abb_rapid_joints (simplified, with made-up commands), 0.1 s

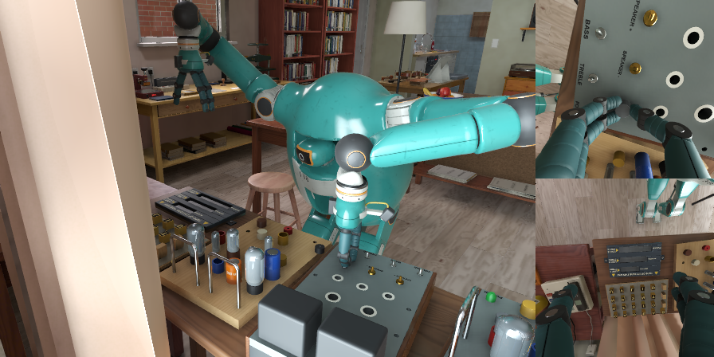R joints 19 128 37 110 133 -99 -46, 363 -299 322, 0 0 -100, 0 100 0, 126, tips 0 -75 146, 12 74 147, -12 74 147. L joints 112 88 -88 121 -79 78 76, 427 273 77, -6 -2 -100, 94 35 -7, 9, tips 0 14 145, 12 -12 146, -12 -13 146. Torso joints 387. Base. Camera 1058 604 520, -70 -61 -36, -66 75 1
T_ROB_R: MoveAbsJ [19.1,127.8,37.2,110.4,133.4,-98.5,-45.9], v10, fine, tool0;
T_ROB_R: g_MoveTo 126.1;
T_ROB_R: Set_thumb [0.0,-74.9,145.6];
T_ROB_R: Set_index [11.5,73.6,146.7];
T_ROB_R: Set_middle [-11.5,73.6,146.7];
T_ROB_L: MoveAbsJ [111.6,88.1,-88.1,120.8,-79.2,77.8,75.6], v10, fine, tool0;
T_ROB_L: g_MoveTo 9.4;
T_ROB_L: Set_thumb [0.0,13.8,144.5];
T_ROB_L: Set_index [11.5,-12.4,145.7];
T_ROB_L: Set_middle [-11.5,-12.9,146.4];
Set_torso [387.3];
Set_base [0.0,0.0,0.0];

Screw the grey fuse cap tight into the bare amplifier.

T_ROB_R: MoveAbsJ [19.2,127.9,37.2,110.4,133.4,-98.5,-45.9], v10, fine, tool0;
T_ROB_L: MoveAbsJ [112.2,86.6,-88.4,120.7,-80.4,79.5,51.4], v60, fine, tool0;
T_ROB_L: g_MoveTo 0.0;
T_ROB_L: Set_thumb [0.0,-16.9,126.6];
T_ROB_L: Set_index [11.5,11.4,133.8];
T_ROB_L: Set_middle [-11.5,14.0,132.5];
